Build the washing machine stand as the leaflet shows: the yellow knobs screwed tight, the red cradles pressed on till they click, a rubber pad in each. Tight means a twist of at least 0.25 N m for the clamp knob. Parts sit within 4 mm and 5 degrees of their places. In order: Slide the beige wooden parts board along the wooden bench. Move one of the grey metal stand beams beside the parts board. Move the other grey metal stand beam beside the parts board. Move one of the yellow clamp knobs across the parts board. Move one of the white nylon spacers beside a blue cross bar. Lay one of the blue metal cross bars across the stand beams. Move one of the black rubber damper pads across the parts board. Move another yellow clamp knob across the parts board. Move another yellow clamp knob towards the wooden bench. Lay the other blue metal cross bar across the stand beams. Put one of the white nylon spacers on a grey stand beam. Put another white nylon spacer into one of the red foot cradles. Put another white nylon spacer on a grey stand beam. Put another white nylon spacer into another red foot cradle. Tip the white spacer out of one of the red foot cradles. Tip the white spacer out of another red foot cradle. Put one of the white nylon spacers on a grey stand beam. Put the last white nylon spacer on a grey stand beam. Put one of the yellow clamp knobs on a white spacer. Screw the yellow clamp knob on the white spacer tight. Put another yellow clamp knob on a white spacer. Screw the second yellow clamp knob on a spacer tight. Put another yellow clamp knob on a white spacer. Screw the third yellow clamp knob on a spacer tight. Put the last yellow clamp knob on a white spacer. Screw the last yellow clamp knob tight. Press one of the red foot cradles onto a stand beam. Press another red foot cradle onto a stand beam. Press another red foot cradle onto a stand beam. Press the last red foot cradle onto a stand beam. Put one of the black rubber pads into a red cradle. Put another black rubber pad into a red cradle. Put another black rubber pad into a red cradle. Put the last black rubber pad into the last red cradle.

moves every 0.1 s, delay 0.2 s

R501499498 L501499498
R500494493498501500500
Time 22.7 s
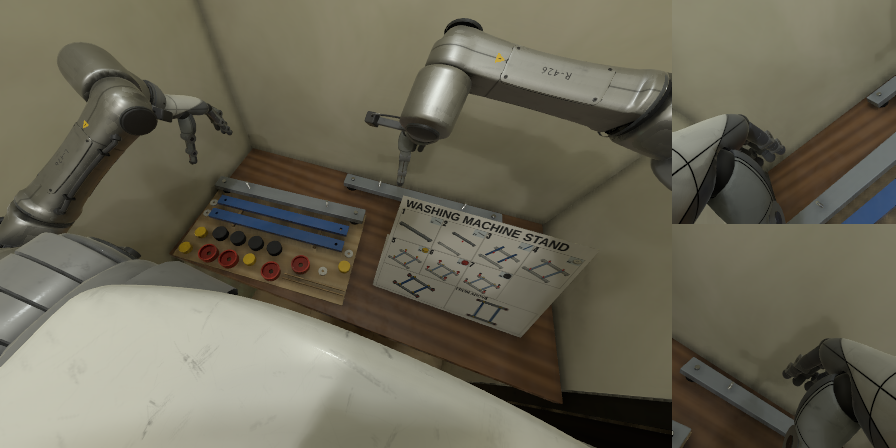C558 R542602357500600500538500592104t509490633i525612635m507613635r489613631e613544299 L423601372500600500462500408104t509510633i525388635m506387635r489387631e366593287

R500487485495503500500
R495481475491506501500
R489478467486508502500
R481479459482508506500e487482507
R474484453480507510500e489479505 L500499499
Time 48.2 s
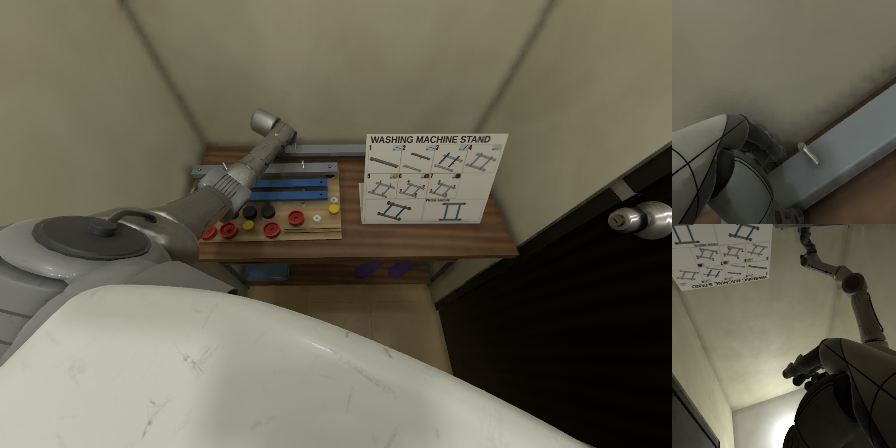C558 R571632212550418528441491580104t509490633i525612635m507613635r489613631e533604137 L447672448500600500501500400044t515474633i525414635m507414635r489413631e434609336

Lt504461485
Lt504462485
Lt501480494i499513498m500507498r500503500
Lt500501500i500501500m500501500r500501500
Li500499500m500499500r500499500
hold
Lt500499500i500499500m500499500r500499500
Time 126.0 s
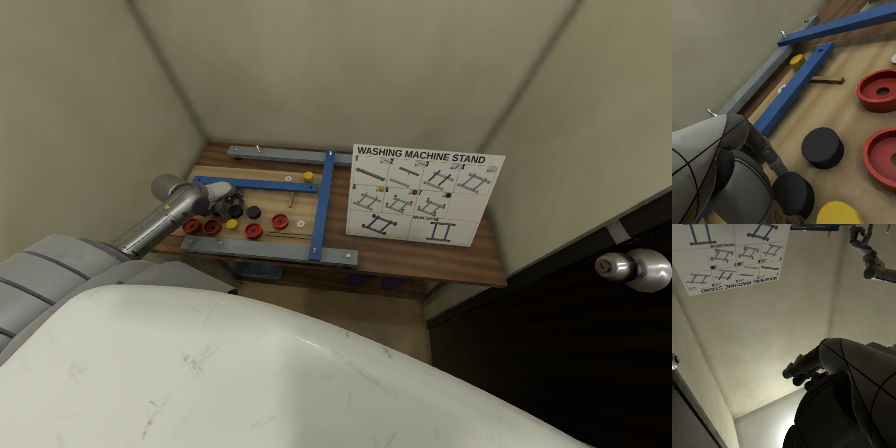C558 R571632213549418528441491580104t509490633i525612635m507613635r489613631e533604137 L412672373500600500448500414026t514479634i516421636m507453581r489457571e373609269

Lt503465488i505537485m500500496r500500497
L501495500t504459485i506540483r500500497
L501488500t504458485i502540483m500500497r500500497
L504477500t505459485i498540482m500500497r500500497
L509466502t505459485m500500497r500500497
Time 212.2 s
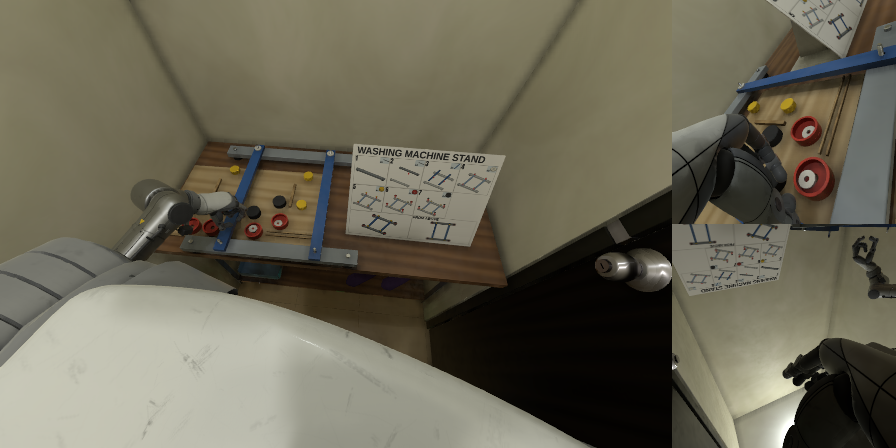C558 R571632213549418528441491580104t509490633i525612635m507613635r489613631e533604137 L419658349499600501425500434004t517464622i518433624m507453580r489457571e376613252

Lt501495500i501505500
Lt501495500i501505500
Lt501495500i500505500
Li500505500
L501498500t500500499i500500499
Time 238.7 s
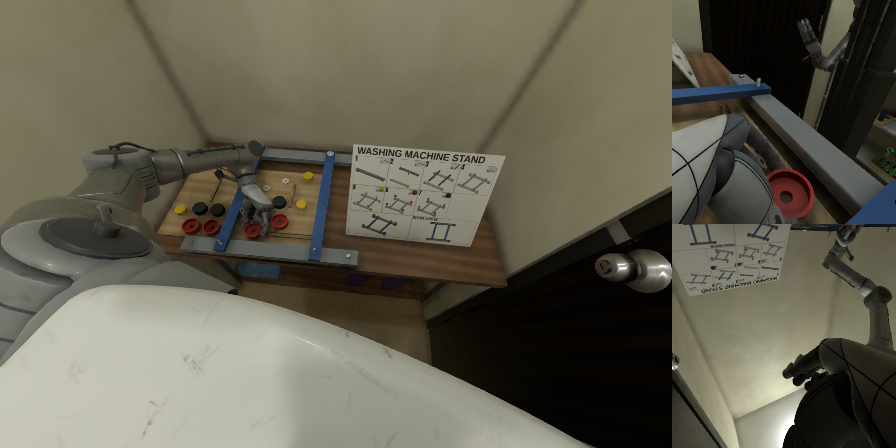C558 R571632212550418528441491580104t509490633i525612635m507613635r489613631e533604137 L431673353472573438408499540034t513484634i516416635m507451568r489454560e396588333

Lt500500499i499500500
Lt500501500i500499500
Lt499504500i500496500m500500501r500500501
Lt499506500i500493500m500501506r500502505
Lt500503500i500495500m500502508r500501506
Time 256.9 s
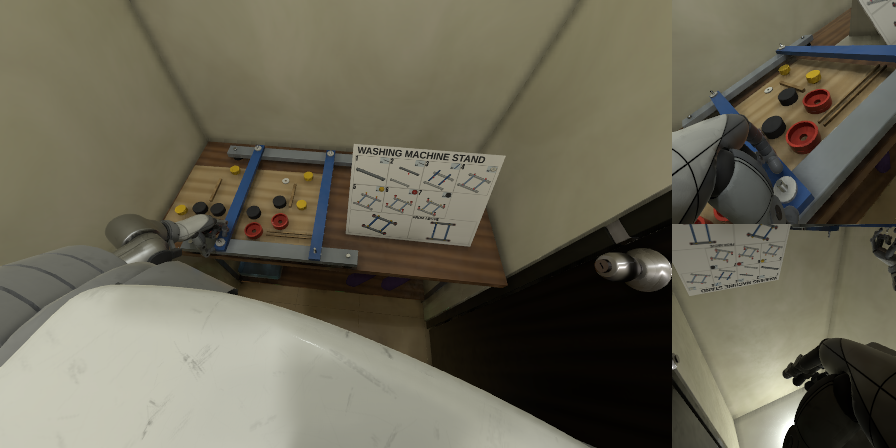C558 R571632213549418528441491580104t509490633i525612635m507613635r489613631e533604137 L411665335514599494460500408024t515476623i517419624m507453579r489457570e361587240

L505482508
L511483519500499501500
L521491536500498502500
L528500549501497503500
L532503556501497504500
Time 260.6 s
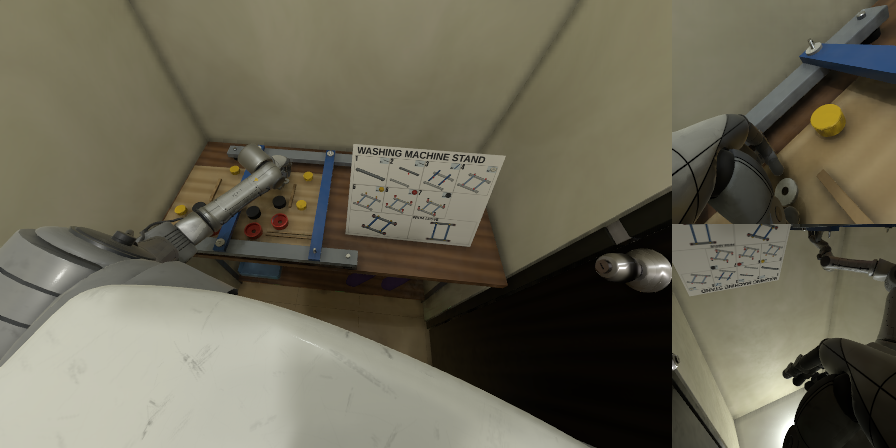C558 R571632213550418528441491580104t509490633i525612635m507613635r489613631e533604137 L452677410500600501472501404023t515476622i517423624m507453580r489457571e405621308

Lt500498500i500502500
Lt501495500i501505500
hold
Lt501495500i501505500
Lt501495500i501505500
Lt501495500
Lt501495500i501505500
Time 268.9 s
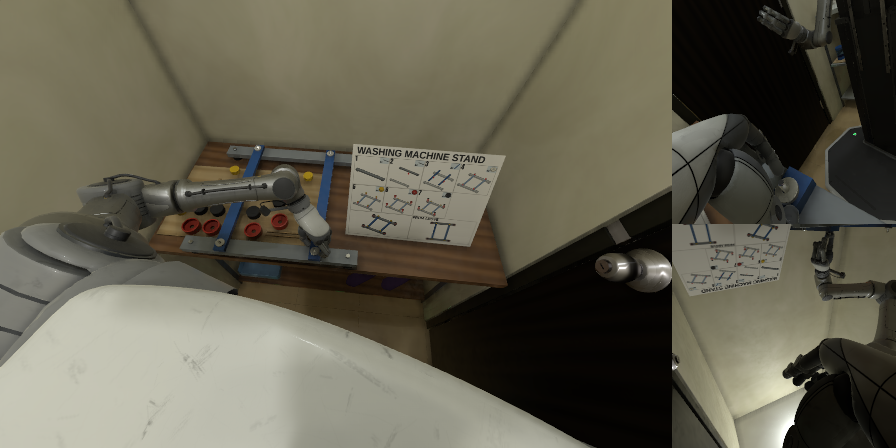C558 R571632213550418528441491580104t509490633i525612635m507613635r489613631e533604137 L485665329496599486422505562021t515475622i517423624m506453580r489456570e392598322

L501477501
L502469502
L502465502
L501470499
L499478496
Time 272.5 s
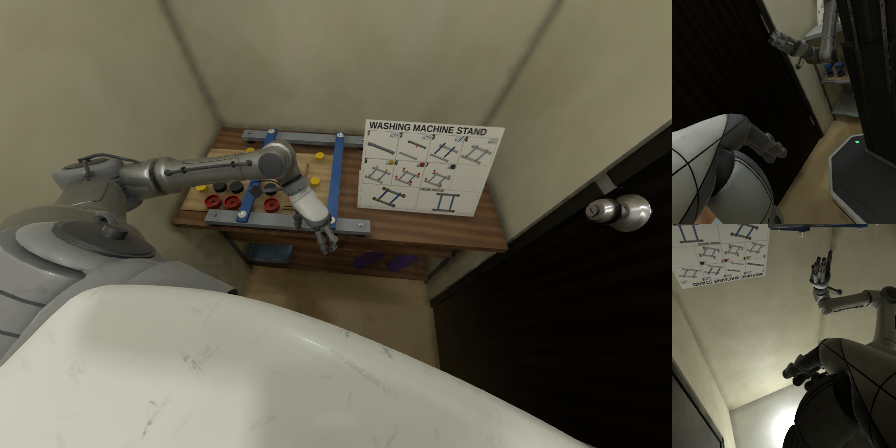C558 R571632213550418528441491580104t509490633i525612635m507613635r489613631e533604137 L485646329496599486422505562104t509510633i525392636m507388635r489456571e388589326

L498507538502481501500t502490500i500506499m500511500
L498510551503474501500t502490500i500505498m500511500
L497511559504469501500t502490500i500506499m500511500
L496512563505467501500t502489500i500508500m500511500
L496512564505467501500t502489500i500510500m500511500
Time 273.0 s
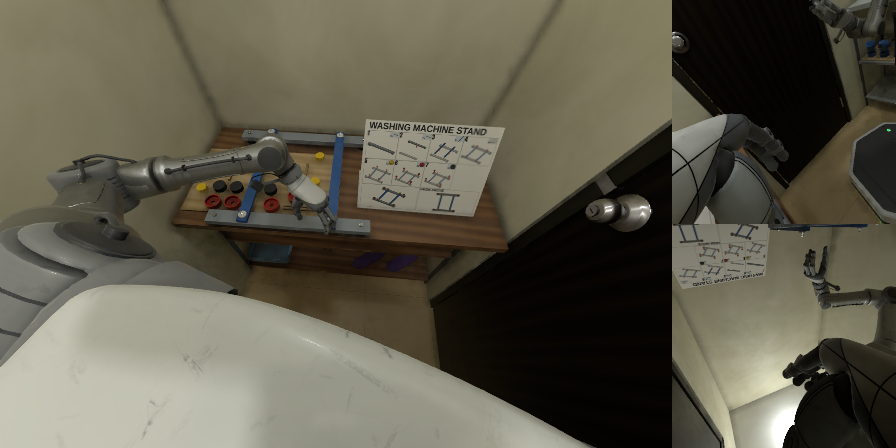C558 R571632213550418528441491580104t509490633i525612635m507613635r489613631e533604137 L484650347498599488407503536076t511495634i525400635m507405635r489456571e387589325

L497512565505467502500t502491500i500510500m500505500
L497512566505467502500t500497500i500510500m500505500
L498512565506467502500t500498500i500505500
L497511561506468501500t500498500i500505500
L498510556506470501500t500495500m500502500
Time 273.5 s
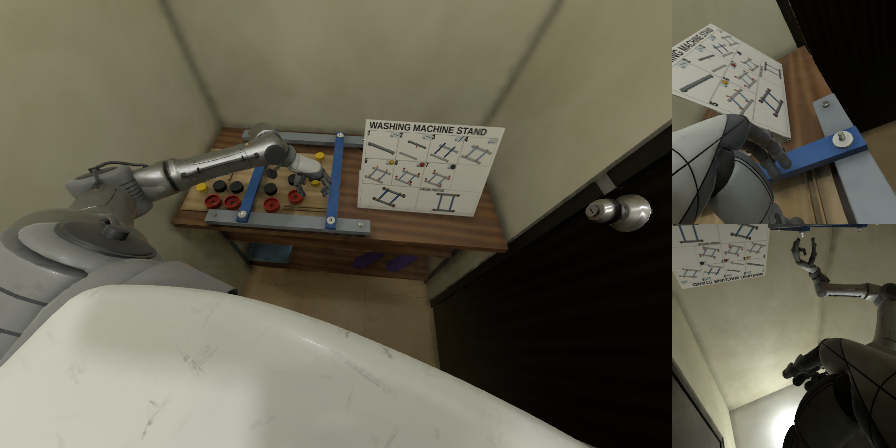C558 R571632213550418528441491580104t509490633i525612635m507613635r489613631e533604137 L482656381501600493402499478050t513482634i525415635m507417635r489456571e391593325

L498508545505476501500t500501500i500501500m501500500
L500505531504483501500t500499500i500501500m500501500
L500502516503491501500t500501500m500499500
L500500505
hold
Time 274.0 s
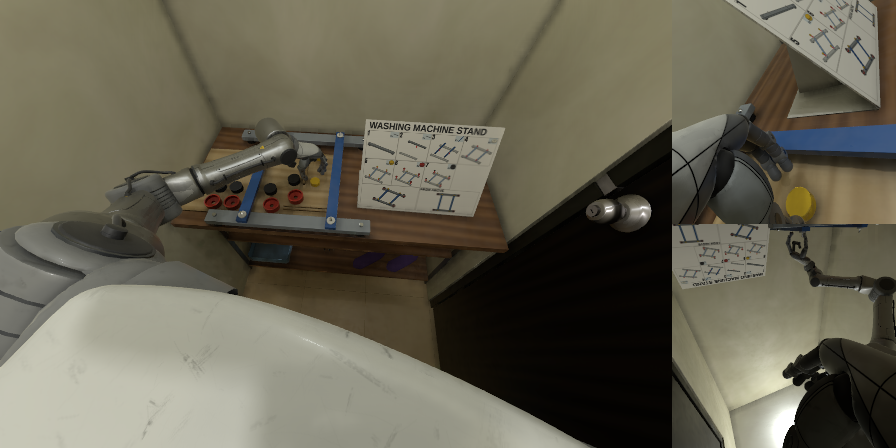C558 R571632212550418528441491580104t509490633i525612635m507613635r489613631e533604137 L481661404501600499420500440046t514480634i525418635m507419635r489456571e401602327

hold
L502509500
L502519502501499501500
L502524502
L501521500
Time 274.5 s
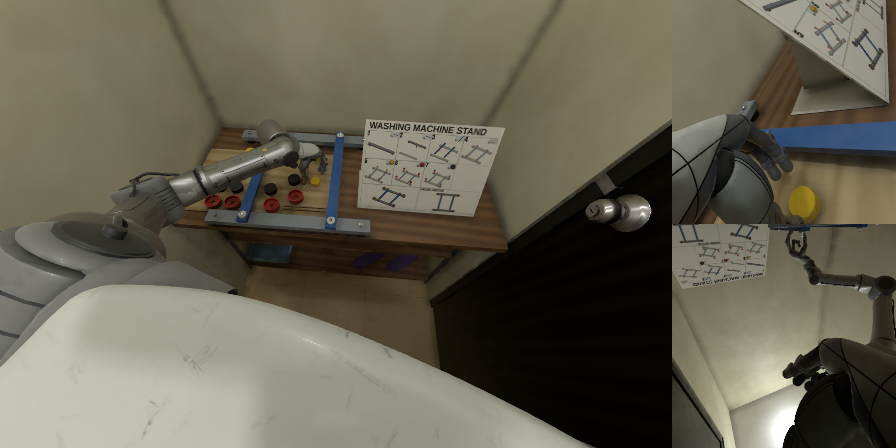C558 R571632213550418528441491580104t509490633i525612635m507613635r489613631e533604137 L481664406500600500420500439046t514480634i525418635m507418635r489456571e402603327

L501516499
L500510499
L500504499
hold
hold
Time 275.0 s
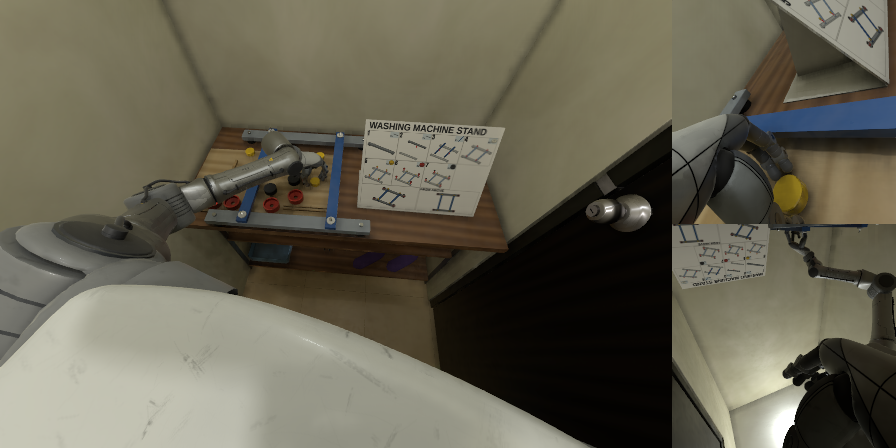C558 R571632212550418528441491580104t509490633i525612635m507613635r489613631e533604137 L481673406499600501421500439046t514480634i525418635m507418635r489456571e406607326

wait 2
Lt500499500i500502500m500501500
Lt501496500i500505500m500505500
Lt501492500i500508500m500508500
Lt502490500i500510500m500510500
Lt500498500i500502500m500501500
Lt501485496i499507498m500507497r500500498
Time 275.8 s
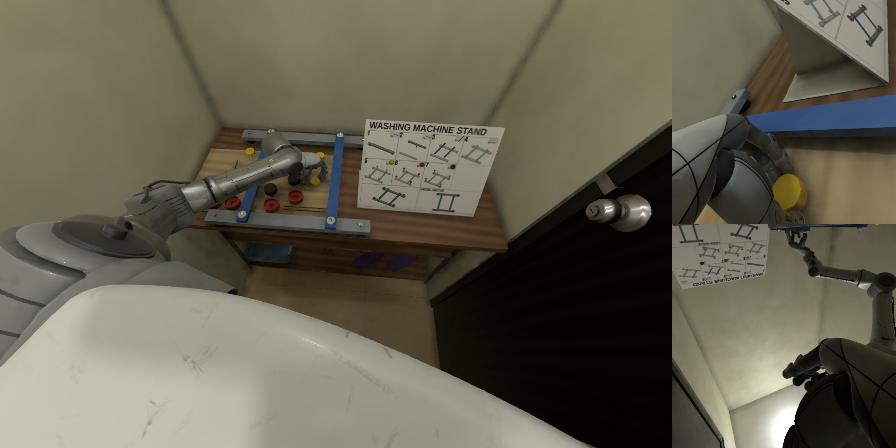C558 R571632212550418528441491580104t509490633i525612635m507613635r489613631e533604137 L481673406499600501421500439034t514475634i525425635m507424635r489456571e406607325

Lt503469489i498515495m499514494r500500497
Lt504460483i498521493m499519492r500500497
L500498499t504462484r500500497
L500492499t504462484i497523493m500519493r500500497
L501484497t504462484r500500497
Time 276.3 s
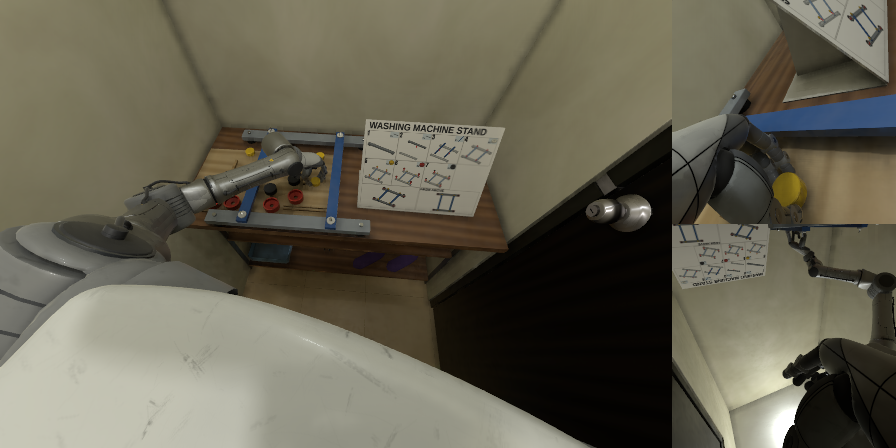C558 R571632212550418528441491580104t509490633i525612635m507613635r489613631e533604137 L481673406499600501421500439027t515470633i526427635m506427634r489456568e406607325

L503476487500498500500t504462483m499519492r500500497
L506472474500496500500t504463485i497521493m499518493r500499497
L510472458500494500500t503466487i497519494m499516494r500499497
L513475445500492500500t503469488i497518494m500515494r500499497
L514477439500490500500t502470489i497517494m499514494
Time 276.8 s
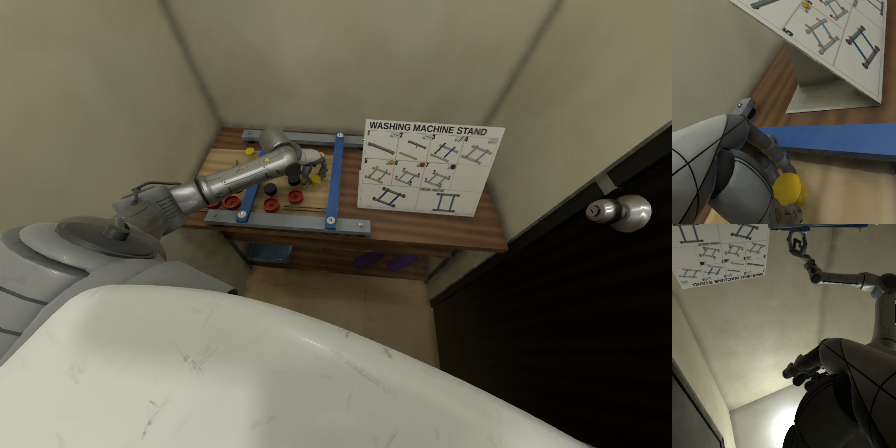C558 R571632212550418528441491580104t509490633i525612635m507613635r489613631e533604137 L483663399499600501423500436027t515471633i526427636m507428635r489456563e402606323

L514477439500490500500t502471490i498517495m500513495r499499499
L514478443499491500500t502472490i498516495r499498499
L513480449499492500500t502472490
L510485460499494500500t502472490
L507490472499496501500t502472490
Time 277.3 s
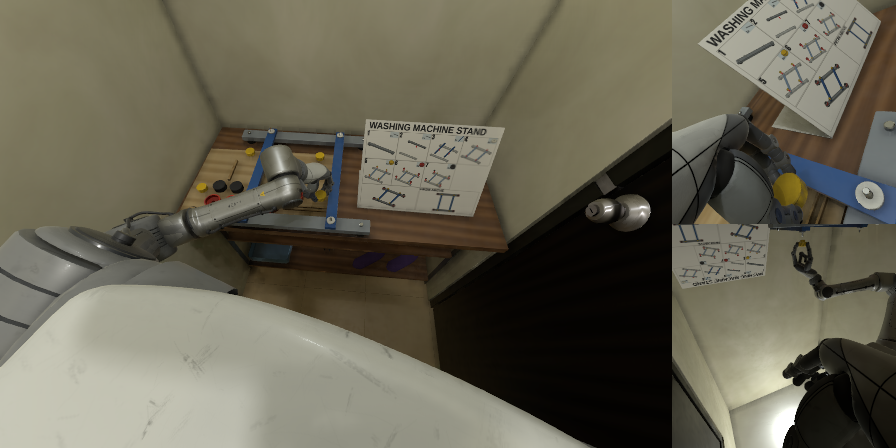C558 R571632213550418528441491580104t509490633i525612635m507613635r489613631e533604137 L489651370500600502435501424027t515471633i526427635m507428635r489453560e397615310

L504495486499498501500t502471490i498517495
Lt502471490
Lt502471490
Lt502471490
L501501498t502471490i497516495
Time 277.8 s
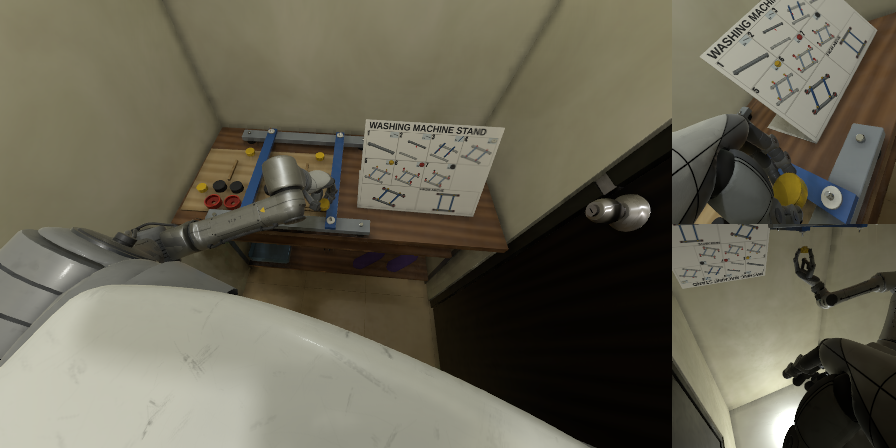C558 R571632213550418528441491580104t509490633i525612635m507613635r489613631e533604137 L492648361499600501439500421027t515471633i527427635m507428635r488453560e398619306

L506505494500500499500t502471490
L511511490501500498500t502472490
L513513489t502471490
L511513490501500499500t502471490
L507512494t502470490i497517495m499514495
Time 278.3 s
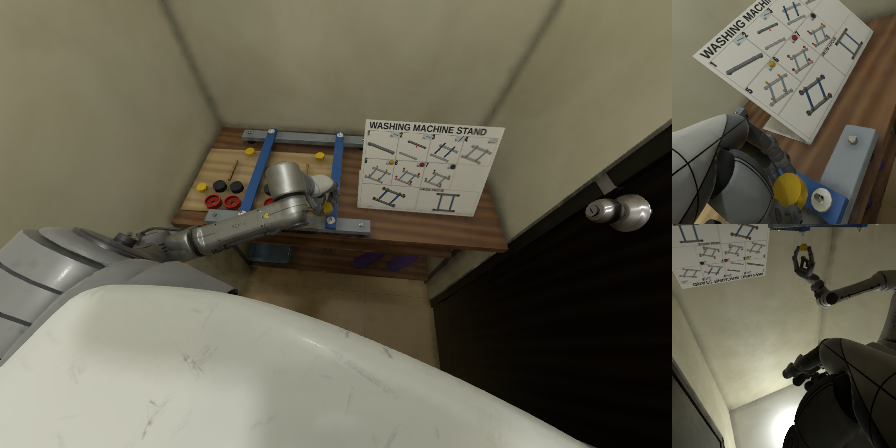C558 R571632213550418528441491580104t509490633i525612635m507613635r489613631e533604137 L494651358501600501439502421028t515471633i526427635m507428635r488453560e400621304

L502511498t502470490
L500510500t502470490
L500508499t502470490
L500508499t502471490m499513495
L500507499t502471490
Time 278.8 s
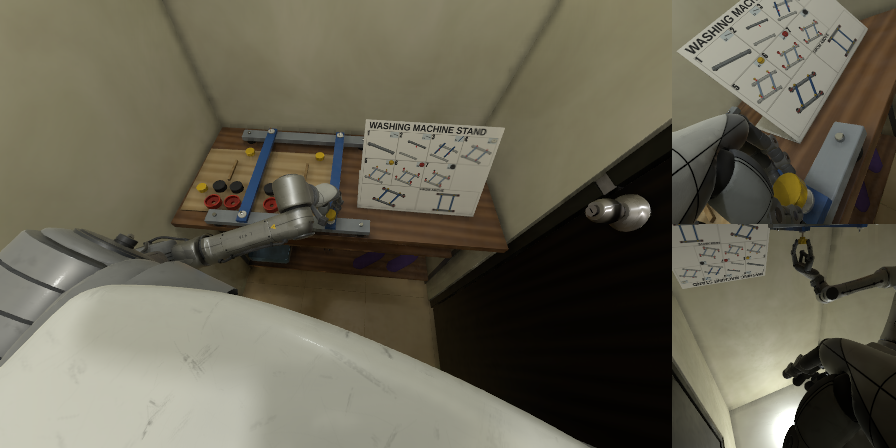C558 R571632213550418528441491580104t509490633i525612635m507613635r489613631e533604137 L497657356501600502439502421028t515471634i526427635m507428635r488453560e402624300

Lt502471490m500513495
L500501499t502472490
Lt502472490
L500501499t502471490
L500501499500504500500t502471489i498518494
L500501499500521500500t502471489
L500501500500541500500t502471489
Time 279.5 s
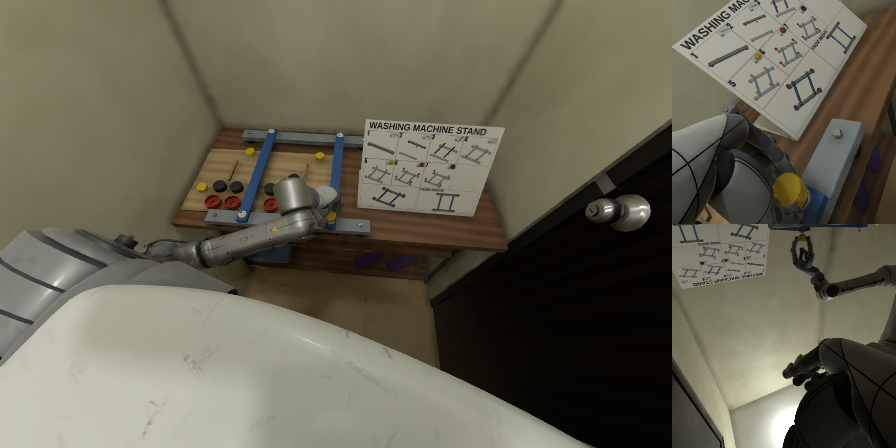C558 R571632213550418528441491580104t509490633i525612635m507613635r489613631e533604137 L497659356502600502439503421027t515471634i526427636m507428635r488453560e402625299

L500502500499552499500t502470489m499514494
L500501500499554499500t502469488i497518494
L500501500499553500500t502467488m499514494e497434558
L500501500499553500500t502466487i497519494m500515494
L500501500499553500500t503465486i497520493e526465544
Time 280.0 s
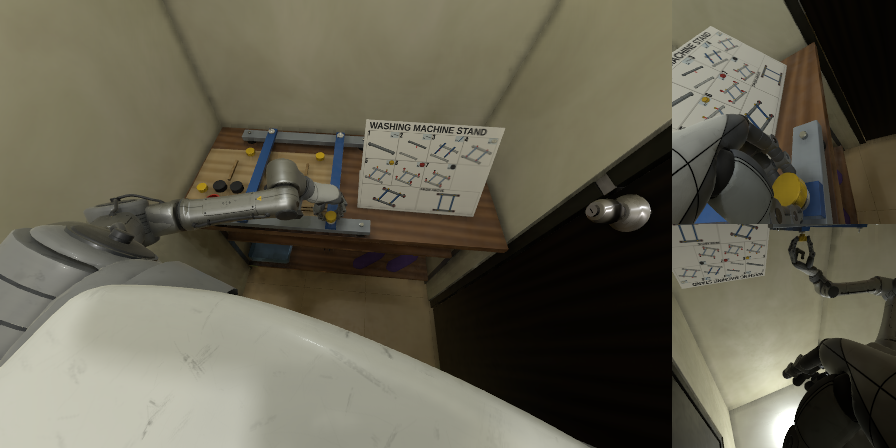C558 R571632213549418528441491580104t509490633i525612635m507613635r489613631e533604137 L497659357502600501403502476027t515471633i526427635m506428635r488453560e392602318

L500501500498553500500t503465486
L501501500498554500500t502465486
L501501499498554500500t502466486
L501500499499554500500t502466486
L501500499499554501500t502466487
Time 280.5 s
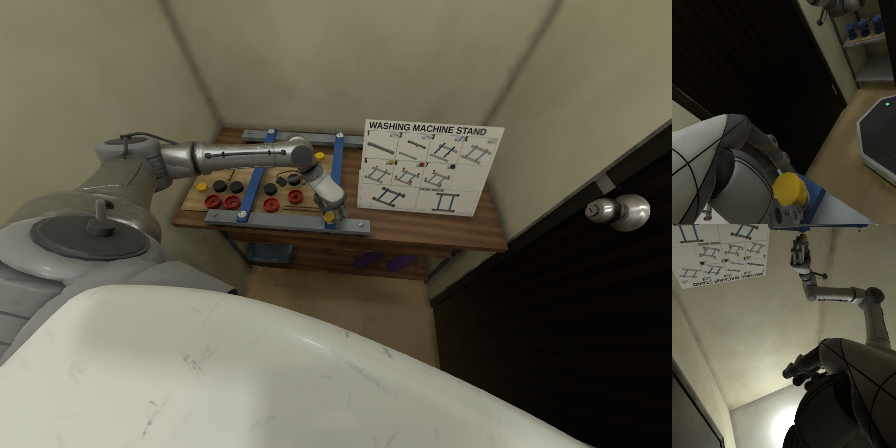C558 R571632213550418528441491580104t509490633i525612635m507613635r489613631e533604137 L497659357502600499423502564027t515471633i525427635m506428635r488453560e404586340

L501500499500554501500t502466487
L501500498500554501500t502466487
L501500498500555501500t502467487e546495514
L501500498500554501500t501467488i498519494e544481517
L501500498500554501500t501467488e541470518
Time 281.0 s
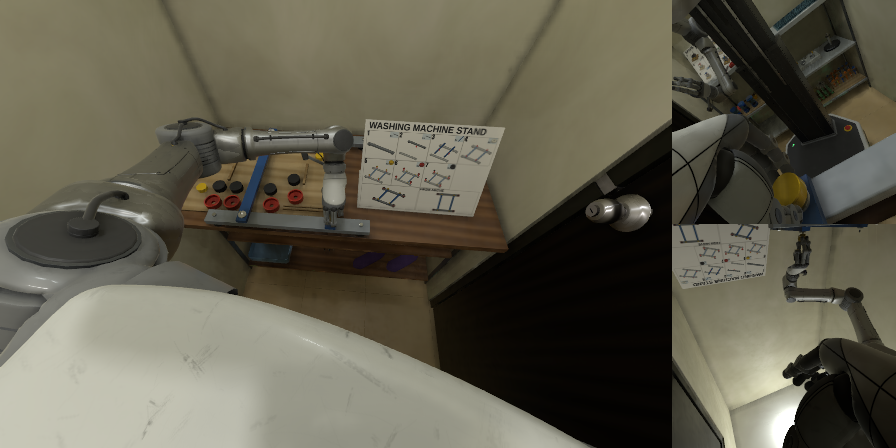C558 R571632213550418528441491580104t509490633i525612635m507613635r489613631e533604137 L497659357501600497507503600027t515471633i525427635m506428635r488453560e428585350

L501500498500554501500t501468488m500514495e538466516
L501500498500554501500t501468488e536466513
L500500498500554501500t501468488e528471509
L500500498501554501500t501469488e525471507
L499500498500551501500t501469488e518475505
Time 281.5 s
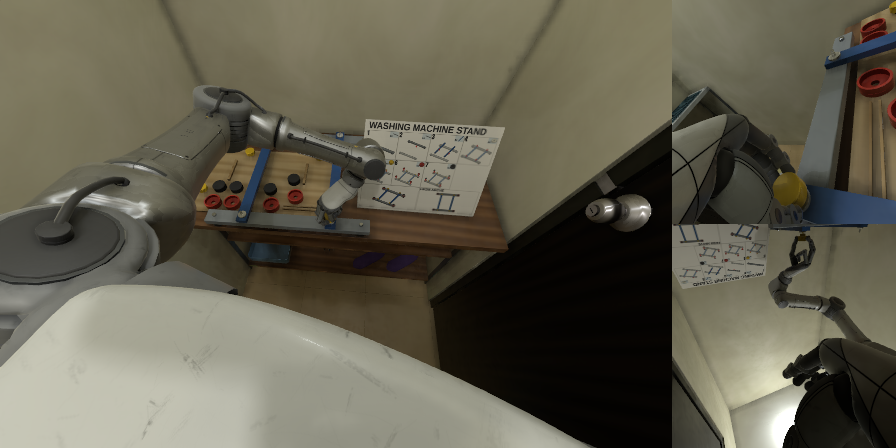C558 R571632213550418528441491580104t509490633i525612635m507613635r489613631e532604137 L497659356498600498586503552027t515471633i525427635m507428635r488453560e447572357

L500500498500533500500t501469488
L500500498500513500500t501468488
Lt500469489
L500500499t500469489
Lt500476492i498514496m500511496
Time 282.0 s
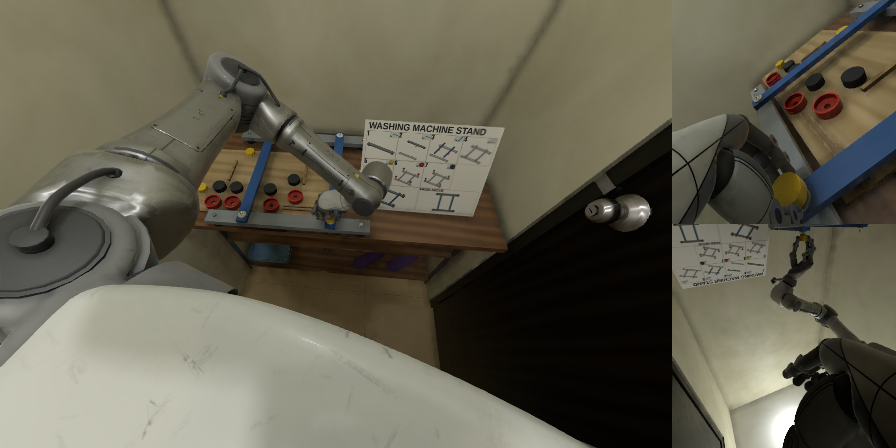C558 R571632213550418528441491580104t509490633i525612635m507613635r489613631e532604137 L497659356497600501599503487027t515471633i525427635m507428635r488453560e453563360

L500500499499499501500t500492498i499505499m500504499
Lt500501500i500499500m500499500
L500500499499498501500
L500500499499494502500i500499500
L500500500499475502500t500501500m500499500
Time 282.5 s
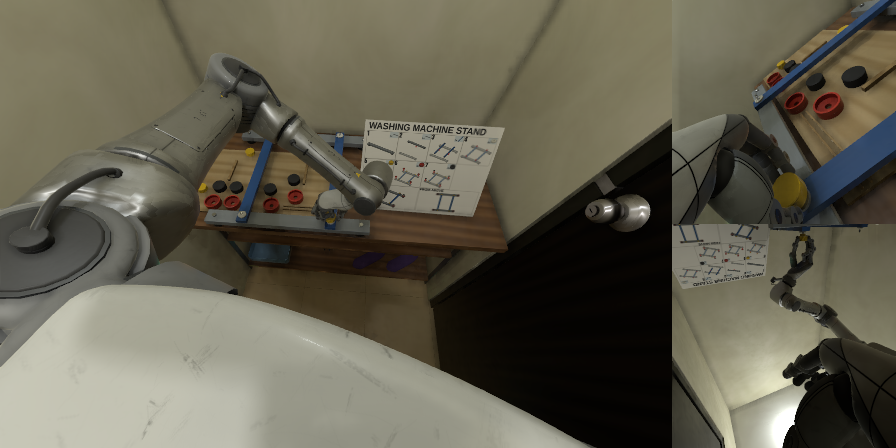C558 R571632213550418528441491580104t509490633i525612635m507613635r489613631e532604137 L497659356496600500599504488031t515472633i526425636m507426635r488453560e454563359

L500500500500455501500t500502500i500497500m500497500
L500499500501444501500t500503500i500496500m500496500
L500499500501442501500t500503500e485506499
L499499500501442501500m500499500r500501501
L499498501501442501500t500501500i500501500r500502505
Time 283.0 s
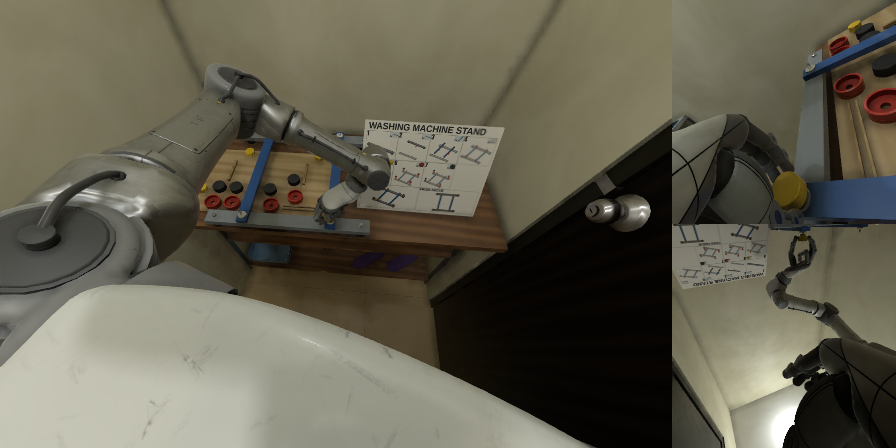C558 R571632212550418528441491580104t509490633i525612635m507613635r489613631e532604137 L497659356495600497587506550037t514475633i526421636m507423635r488453560e452566359

L499499500501441501500i500502500r500501505e463501497
L498499501501441501500t500500501r501501506
L498499500501442500500r501501506e452496493
L498498500501442500500
L498498500501441500500t500499500r500501503e446490487
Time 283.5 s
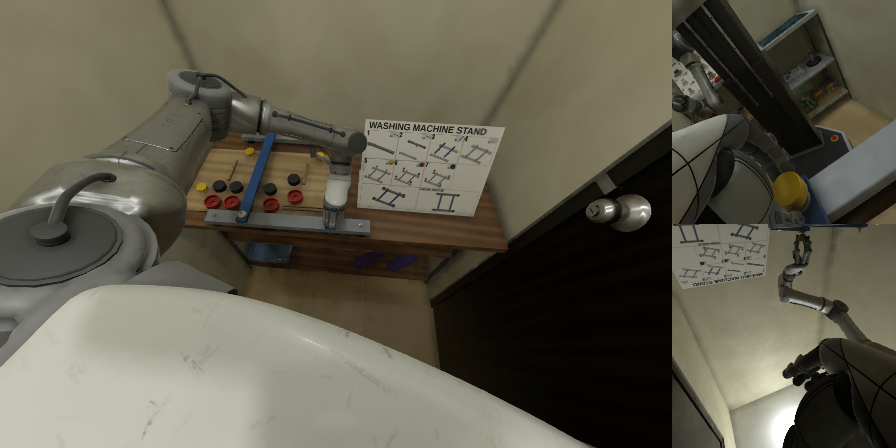C558 R571632212550418528441491580104t509490633i525612635m507613635r489613631e532604137 L497659356496600495501505600039t514477634i526422636m507422635r489455567e437567357

L498499499501442500500r500501502
L499499499502445500500e456483486
L499499499502449500500e468475490
L500498499502456499500
L500498498501466498500
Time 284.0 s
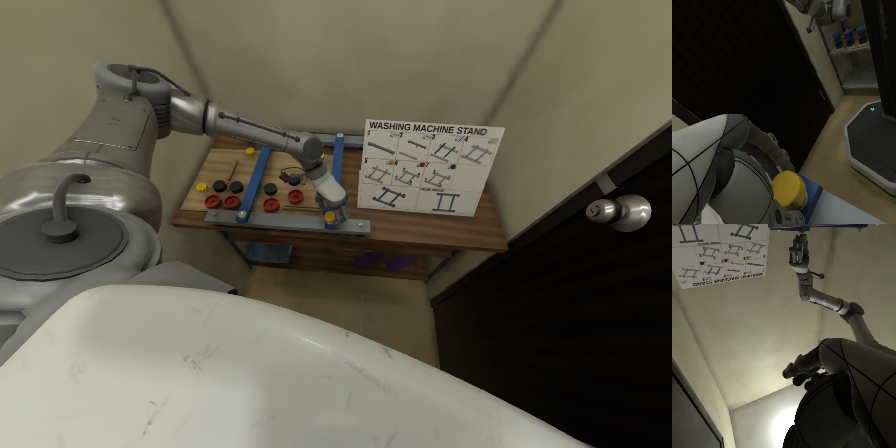C558 R571632212549418528441491580104t509490633i525612635m507613635r489613631e533604137 L497660357498600496416500554038t514476634i526423636m507422635r489457571e413561352

L501497496500473498500
L501498495501475499500e466533476
L500499496502473499500e463549468
L499499498502465500500e464562459
L500499499502457500500
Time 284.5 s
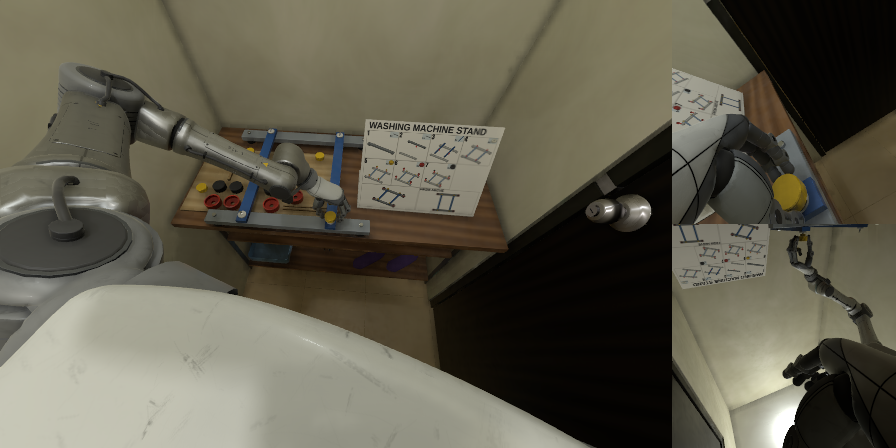C558 R571632212550418528441491580104t509490633i525612635m507613635r489613631e533604137 L497659356499600496400499501038t514476634i526422636m507422635r489457571e402560346

L500499499503450500500
L501499499504445501500
L500498499503456501500
L501498499503477500500
hold
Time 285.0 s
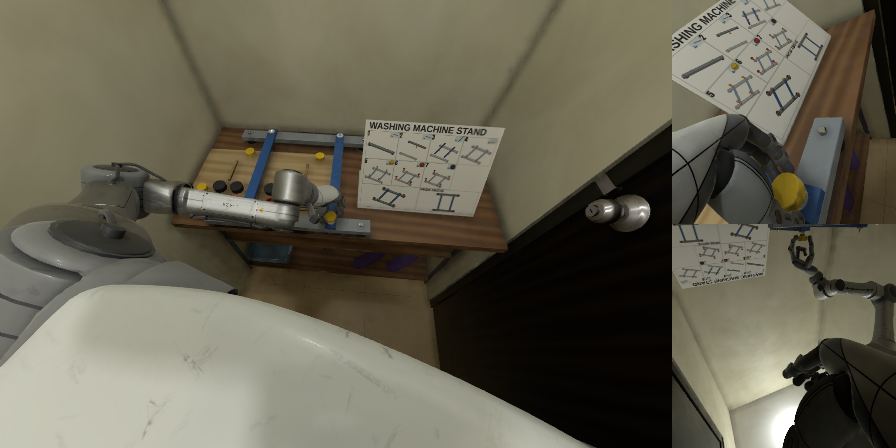C558 R571632213549418528441491580104t509490633i525612635m507613635r489613631e533604137 L497660356500600498431499428038t514476634i526422636m507422635r489457571e393593327

hold
Li500501500
L500499499500501500500t501496500i500504500m500504500
L500499499500502500500t501495500i500506500m500505500
L500499500500503500500t501495500i500506500m500505500
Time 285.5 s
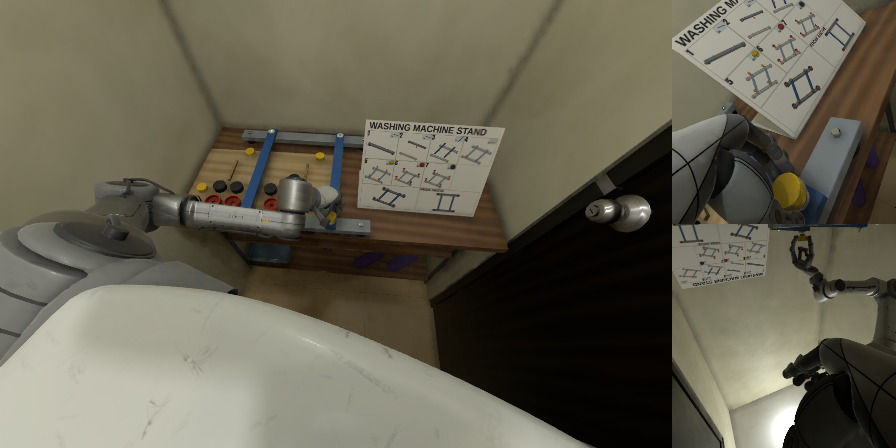C558 R571632213550418528441491580104t509490633i525612635m507613635r489613631e533604137 L497659356500600500439500421037t514476634i526423636m507422635r489457571e394600323

L501499500500506500500t500499500i500501500m500501500
L501500499500525501500t501484496i499508498m500507498r500500499
L501500498500545501500t503468489i498515495m499513494r500500497
L500500499499553500500t505460484i497519493m499518492
L501499499498552499500t504463485r500500497
